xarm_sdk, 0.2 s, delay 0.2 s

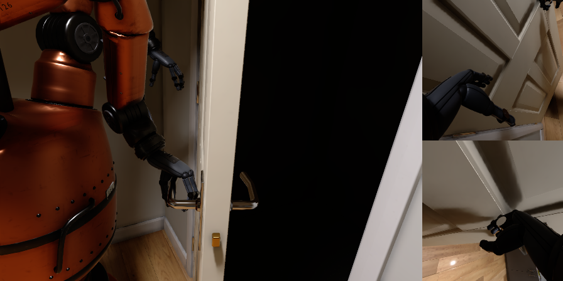R 367 46 970, 12 -22 -97, 99 10 10, 26, tips 13 20 104, 18 58 105, 3 59 105, -10 59 102. L 149 431 1119, 0 -1 -100, -100 0 0, 81, tips 13 10 103, 18 -89 104, 3 -89 105, -11 -90 102. Camera 567 -412 1328, -26 88 -39, 95 30 5
right.set_servo_cartesian([366.6, 46.3, 969.8, 174.2, 13.5, 94.2])
right.set_gripper_position(272)
right.move_thumb(12.7, 20.2, 104.2)
right.move_index(17.6, 58.1, 104.9)
right.move_middle(3.5, 59.0, 105.4)
right.move_ring(-10.4, 59.5, 102.3)
left.set_servo_cartesian([149.3, 430.5, 1119.2, -179.8, -0.4, -89.9])
left.set_gripper_position(850)
left.move_thumb(12.6, 10.3, 103.3)
left.move_index(17.8, -89.0, 104.3)
left.move_middle(3.4, -89.5, 105.3)
left.move_ring(-10.6, -90.1, 102.1)

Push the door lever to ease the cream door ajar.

right.set_servo_cartesian([356.5, 49.4, 990.0, 175.0, 11.1, 93.5])
right.set_gripper_position(850)
right.move_thumb(12.6, -10.7, 102.8)
right.move_index(17.6, 86.8, 105.1)
right.move_middle(3.4, 89.5, 105.5)
right.move_ring(-10.4, 88.7, 102.5)
left.set_servo_cartesian([149.2, 430.4, 1119.5, -179.7, -0.3, -89.9])
